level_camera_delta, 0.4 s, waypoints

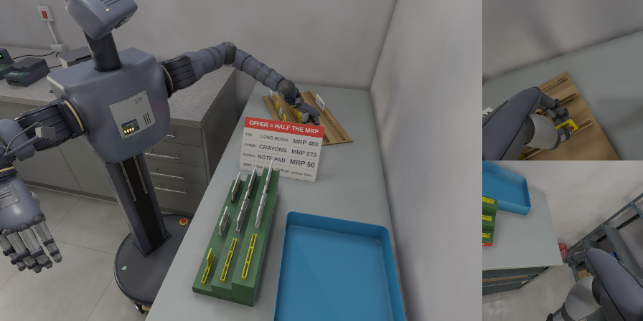R -393 486 333, 0 100 0, 61 0 -79, 96, tips 15 -12 123, 21 106 124, 4 106 125, -13 107 122, -28 104 102. L 291 738 1046, 5 98 -19, -98 2 -18, 2, tips 15 -38 125, 24 -56 125, 7 -56 125, -10 -40 66, -21 -39 60. Base. Camera 1641, -1 66 76, 100 1 0

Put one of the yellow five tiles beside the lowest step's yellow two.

R500500500500499500500t500500500 L500485500500501500498t501488495i499505498m499505498r500500497l500499498 B500500500
